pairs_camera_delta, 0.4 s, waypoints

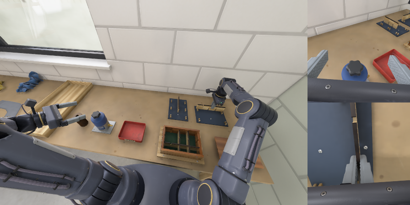R 463 32 808, 0 68 73, 16 -72 67, 5. L -393 39 534, 65 -24 72, 70 55 -45, 110. Base. Camera 671, 0 -68 -74

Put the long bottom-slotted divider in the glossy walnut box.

R: position x=-4 y=-45 z=-54 grip=-5 | L: position x=+0 y=+0 z=+0 rotation rx=+0.1 ry=+0.0 rz=+0.0 | base forward=+0 left=+0 turn_left=+0.0
